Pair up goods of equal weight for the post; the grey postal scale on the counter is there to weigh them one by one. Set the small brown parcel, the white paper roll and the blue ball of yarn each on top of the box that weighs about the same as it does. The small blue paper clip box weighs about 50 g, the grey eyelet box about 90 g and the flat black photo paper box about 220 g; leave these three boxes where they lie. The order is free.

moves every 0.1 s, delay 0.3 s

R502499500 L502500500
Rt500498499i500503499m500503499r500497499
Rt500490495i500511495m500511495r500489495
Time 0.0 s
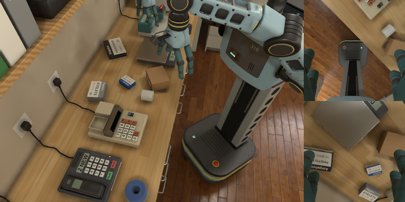C552 R492661512500600500551500414112t519434631i519566631m481566631r481434631e561604545 L517628394500600500449500586112t519566631i519434631m481434631r481566631e589596383

Rt500480489i500520489m500520489r500480489
Rt500476484i500524484m500524484r500476484
Rt500481486i500520485m500520485r500480485
Ri500512490m500512490r500488490 L502499499
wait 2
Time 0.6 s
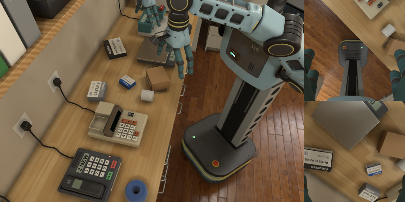C552 R492661512500600500551500414112t519410616i519589618m481589618r481411618e561604545 L517628394500600500449500586112t519566631i519434631m481434631r481566631e589596383

hold
R502501500
R503506502499499499500e498507505
R506515504497498497500e497516511
R509526504494496495500e495528518
R512538500492492493500e490541522
R514547490491487491500e484552523
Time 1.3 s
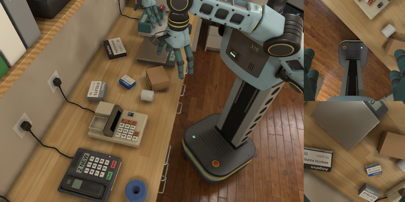C552 R493663512501600499552499414112t519406613i519594613m481594613r481406613e561606547 L517628394500600500449500586112t519566631i519434631m481434631r481566631e589596383

R516553476491481490500e475560518
R517555459492475491500e465563509
R517551444494468493500e456562498
R517542434497462496500e448556485 Le499500501
R517530430501458500500
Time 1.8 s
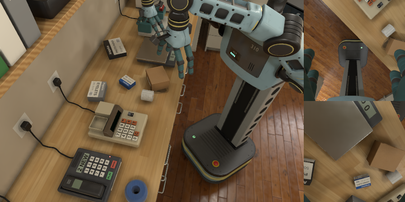C552 R498682508515598488565481427112t519406613i519594613m481594613r481406613e553629556 L517628394500600500449500586112t519566631i519434631m481434631r481566631e589596383

R516519433504456505500e444528463 Le499500502
R515510440508457509500e448513457 Le500501502
R511502450510460513500e454499455 Le499501503
R507497462512465514500e462489457 Le498501503
R503494473512471514500e472484463
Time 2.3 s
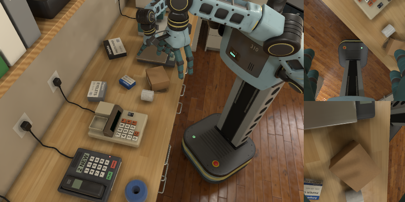C552 R505698479522598500595478478112t519406613i519594613m481594613r481406613e529647543 L516628393500600500449500586112t519566631i519434631m481434631r481566631e589596383

R501493482510478512500e481483472
R500494489507485509500e488488479
R501496494504492505500e494492490
hold
hold
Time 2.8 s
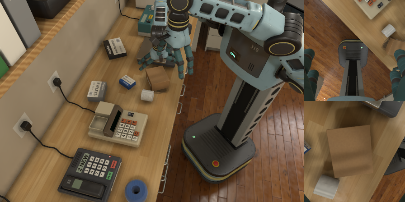C552 R506697465497597523597498524112t519406613i519594613m481594613r481406613e516641528 L516628394500600500449500586112t519566631i519434631m481434631r481566631e589596384

R501499500
hold
hold
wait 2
R502499500
hold
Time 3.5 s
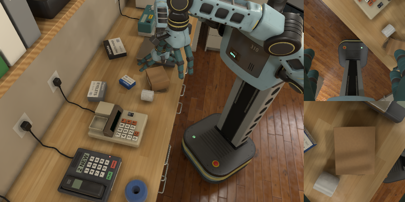C552 R506696465493597525596500528112t519406613i519594613m481594613r481406613e516640527 L517628394500600500449500586112t519566631i519434631m481434631r481566631e589596384

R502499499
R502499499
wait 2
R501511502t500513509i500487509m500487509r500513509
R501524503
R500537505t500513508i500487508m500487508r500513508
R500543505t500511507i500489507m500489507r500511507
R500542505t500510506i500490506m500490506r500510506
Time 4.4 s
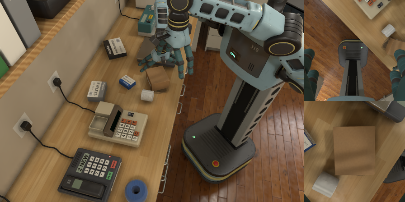C552 R506700465493597525596500528112t519415620i519586619m481586619r481414619e516641527 L517628394500600500449500586112t519566631i519434631m481434631r481566631e589596384

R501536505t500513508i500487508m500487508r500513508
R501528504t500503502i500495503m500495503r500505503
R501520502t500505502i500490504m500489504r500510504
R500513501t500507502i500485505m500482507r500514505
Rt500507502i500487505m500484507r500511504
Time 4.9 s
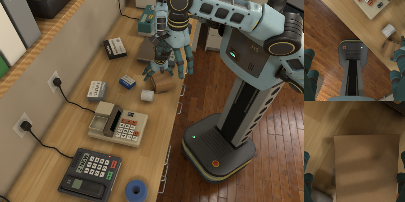C552 R506717467493596525596499528112t519431629i519572628m481575626r481429628e516647527 L517628394500600500449500586112t519566631i519434631m481434631r481566631e589596384

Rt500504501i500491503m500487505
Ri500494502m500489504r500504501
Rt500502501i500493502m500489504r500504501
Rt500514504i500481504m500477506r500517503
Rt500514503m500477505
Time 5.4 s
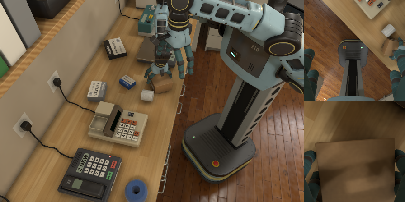C552 R506721468494597525596499528109t519437631i519562631m481566630r481441633e516648527 L517628394500600500449500586112t519566631i519434631m481434631r481566631e589596384

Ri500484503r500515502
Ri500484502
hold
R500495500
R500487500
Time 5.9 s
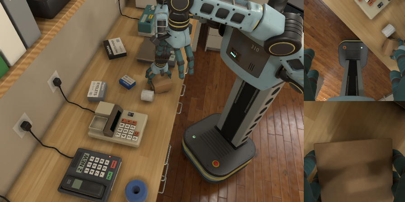C552 R506721468494597525596499528098t519443632i519557633m481561631r481445633e516648527 L517628394500600500449500586112t519566631i519434631m481434631r481566631e589596384

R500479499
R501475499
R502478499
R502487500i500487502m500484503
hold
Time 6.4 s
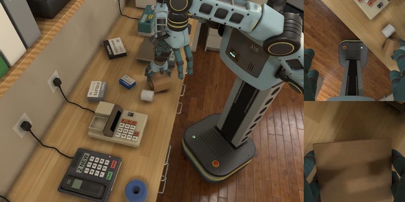C552 R505715468493597525596500528097t519442632i519555633m481560632r481444633e516646528 L516628394500600500449500586112t519566631i519434631m481434631r481566631e589596384

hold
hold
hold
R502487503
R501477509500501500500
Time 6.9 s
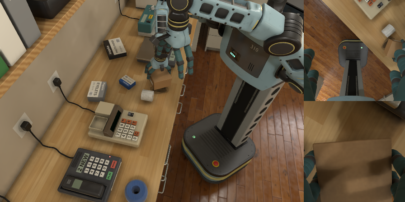C552 R505712468493597525596500528097t519442632i519555633m481560632r481444633e517646529 L516628394500600500449500586112t519566631i519434631m481434631r481566631e589596384

R501473525500503500500
R500478540500504500500
R500485552500506500500
R500490558500506500500
R500494560500507500500
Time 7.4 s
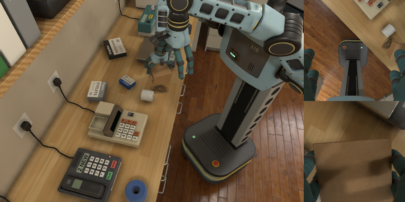C552 R505704475494597525597500525097t519442632i519555633m481560632r481444633e522645537 L516628393500600500449500586112t519566631i519434631m481434631r481566631e589596384

R501497560501507500500
R500500560501507500500e552511528
R500501559501506500500e551513523
R500503556501506500500 Le498502498
R501505551501506500500
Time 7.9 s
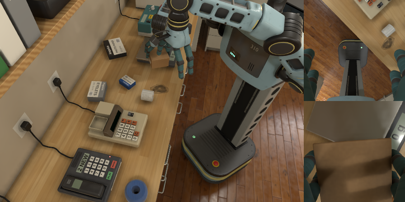C552 R505702502496597525599500515097t519442632i519555633m481560632r481444633e545648554 L517628394500600500449500586112t519566631i519434631m481434631r481566631e589596384

R501509543501505500500
R501512534501504500500
R501515521
R501515510
R501510503
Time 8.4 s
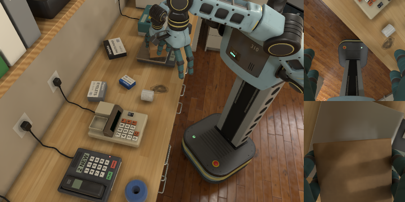C552 R504706524499597525600500507097t519442632i519555633m481560632r481444633e563652560 L517628394500600500449500586112t519566631i519434631m481434631r481566631e589596383

R501504500t500507502i500491502m500489503r500511502
Rt500502501i500497501m500496501r500504501
Rt500499500i500501500m500501500r500499500
Rt500497500i500503500m500503500r500497500
Rt500496500i500504500m500504500r500496500
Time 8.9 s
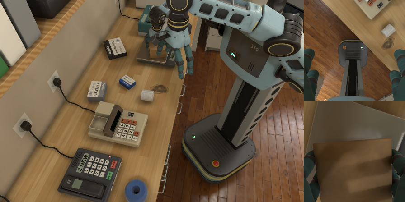C552 R504710526499597526600499506099t519442632i519556633m481561631r481444633e564651560 L516628394500600500449500586112t519566631i519434631m481434631r481566631e589596383

Rt500486494i500516494m500512495r500485494
Rt500484492i500517493m500513493r500483492
Rt500490495i500512494m500509495r500486493
Ri500505497m500503498r500494497
Rt500501501r500499500
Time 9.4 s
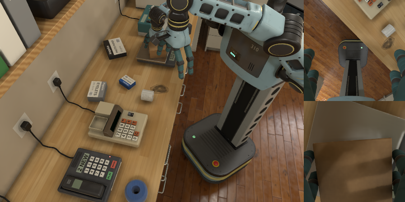C552 R504710526499597526600500506112t519428628i519569629m481572628r481431629e564651560 L517628394500600500449500586112t519566631i519434631m481434631r481566631e589596383

R501497499m500499501
R502486498
R502474496r500501500
R502467496
R501469496e497494501
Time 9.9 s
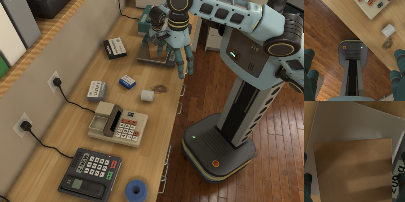C552 R504708526499597526600500506112t519425626i519574626m481575626r481425626e564651560 L516628394500600500449500586112t519566631i519434631m481434631r481566631e589596383

R501479497
hold
hold
hold
R502509497500499500500t500507504i500496503m500494504r500504503
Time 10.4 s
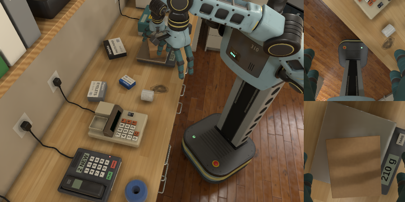C552 R504698525498597526600500507112t519426627i519574626m481575626r481426626e563650560 L517628394500600500449500586112t519566631i519434631m481434631r481566631e589596383

R503519494500497500500
R503525493500496500500t500507504i500495503m500493504r500504503
R503525493500496501500i500494503m500495502r500505503
R503522494500497501500t500505502i500494503m500492503r500506503
R503517495t500501500i500497502m500498501r500503502
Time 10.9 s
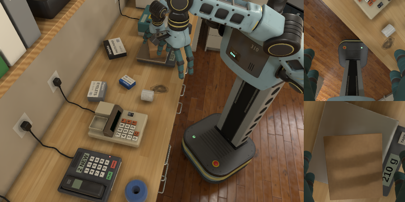C552 R505703523498597526600499509112t519432630i519571629m481569630r481429629e562649560 L517628394500600500449500586112t519566631i519434631m481434631r481566631e589596383

R502509496500499500500
R501503498t500498499m500502499
Rr500501500
Rt500505500i500494500m500495500r500506500
Rm500495500
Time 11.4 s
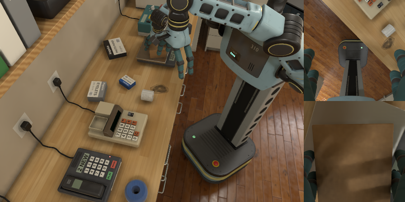C552 R505710521497596526599500512112t519434631i519567631m481566631r481433631e561648560 L517628394500600500449500586112t519566631i519434631m481434631r481566631e589596383

Rt500505500m500495500
Rt500505500i500496500m500501500r500499500
Rt500505500i500496500
Rt499500500i500496500
Rt500502500m500495501r500504501
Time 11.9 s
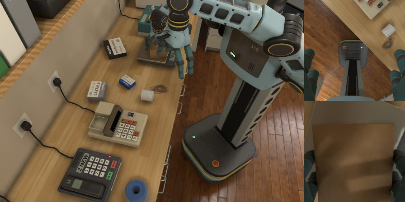C552 R505710521497597526599500512104t519440631i519560631m481562631r481438631e561648560 L517628394500600500449500586112t519566631i519434631m481434631r481566631e589596383

Rt500507502i500491503m500488503r500512503
Rt500512502i500485503m500481504r500519504
Rt500513502i500482503m500482503r500518503
R501498500500499500500r500515503
R496490501500498500500
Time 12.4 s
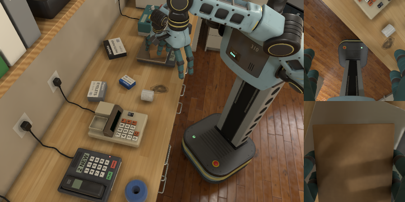C552 R505710521497597526599500512097t518443631i519557632m481559632r481441632e561648560 L517628394500600500449500586112t519566631i519434631m481434631r481566631e589596383

R489482503499496500500m500486503
R474481507500492501500
R460485510500488501500e480502494
R449491513500485500500
R445495514500484500500
